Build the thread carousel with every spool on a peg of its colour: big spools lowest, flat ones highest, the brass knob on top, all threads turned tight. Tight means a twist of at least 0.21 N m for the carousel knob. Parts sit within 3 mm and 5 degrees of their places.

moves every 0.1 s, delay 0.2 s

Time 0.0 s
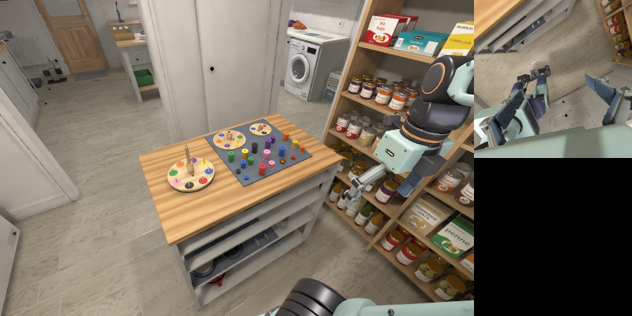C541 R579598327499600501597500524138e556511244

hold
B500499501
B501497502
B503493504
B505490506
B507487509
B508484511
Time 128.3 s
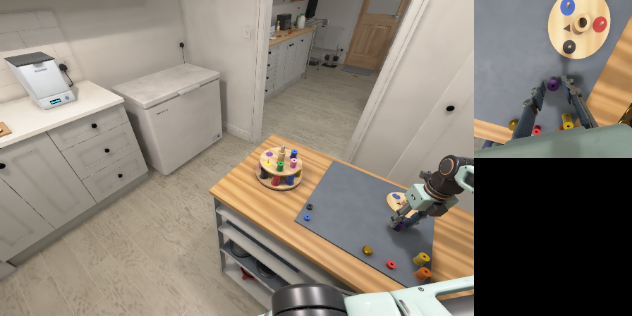C541 R643664353501600508600500493036e611569269

hold
hold
R500500500500500500496
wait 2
R500493500
R499485501
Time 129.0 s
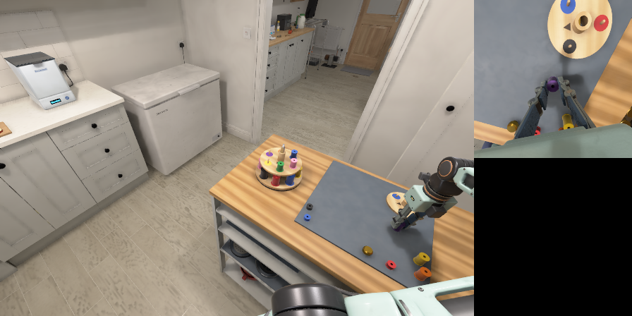C541 R643664353501600508600500493024e611569269

R493480507
R485479516
R476481524
R470485530
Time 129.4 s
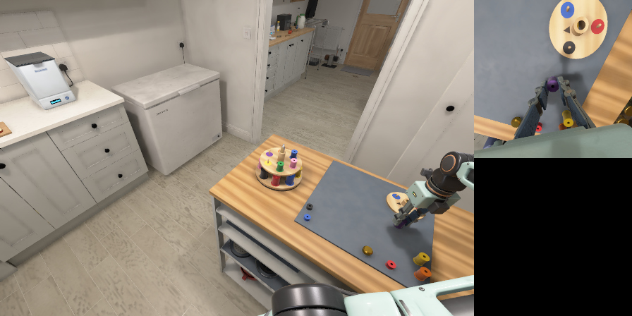C541 R641658355501600509600500493024e609564271

R467487534
R465488536
R464488537
R465489536501500500500
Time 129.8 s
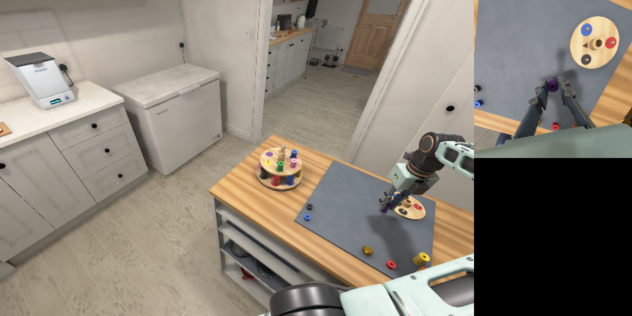C541 R628651368501600508600500493024e606560282

R465489536
R465489535
R465489536
R465488536
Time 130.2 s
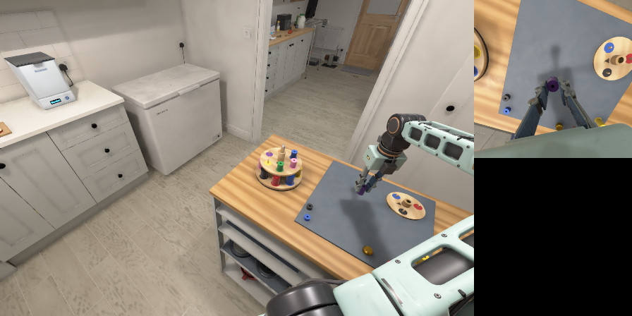C541 R612646384501600509600500493024e601558295

R464488537
R465489537
R464489537
R464489536
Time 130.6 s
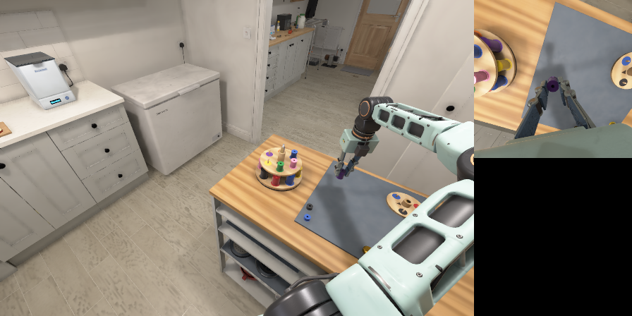C541 R596641400500600508600500493024e594558310

R465489535
R465488536
R465488537
R464489536
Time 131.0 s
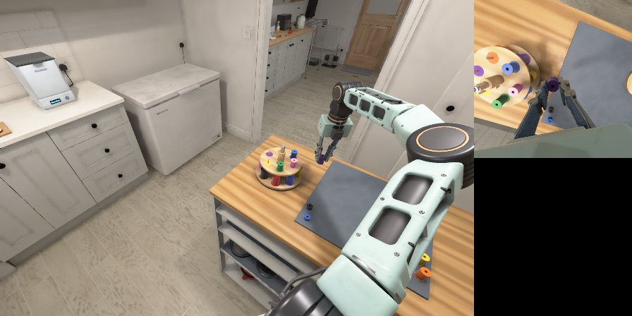C541 R581636416500600508600500493024e582560325

R463489533
R460488531
R456487525
R454488517501500499500
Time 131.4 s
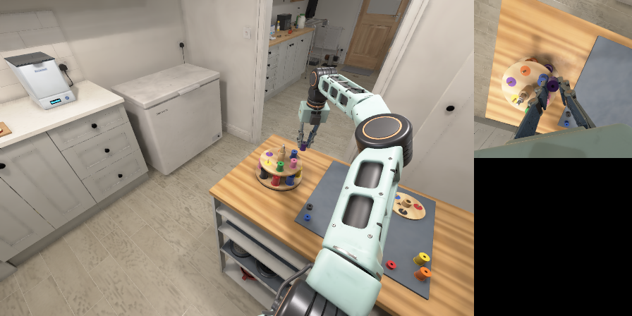C541 R564631431500600508600501493024e564565340

R454490506
R455494497
R463507494
R475520495
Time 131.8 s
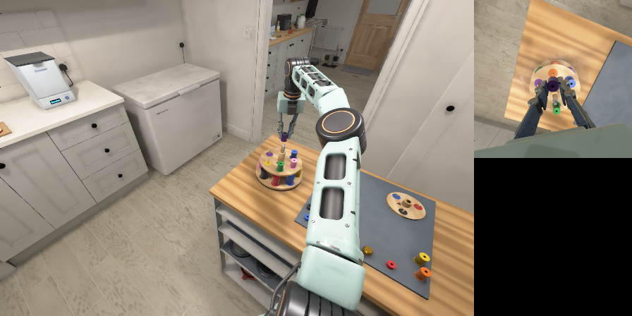C541 R544626437501600509600499493024e553563344

R489524497
R497519499
R500510500
hold
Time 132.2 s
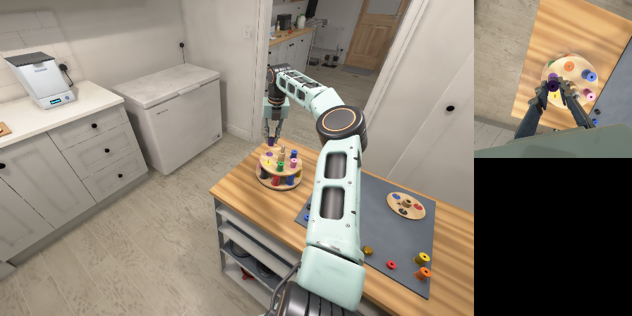C541 R534634435501600509600500493024e555565344

hold
hold
R500504499
R500509498
R500515498
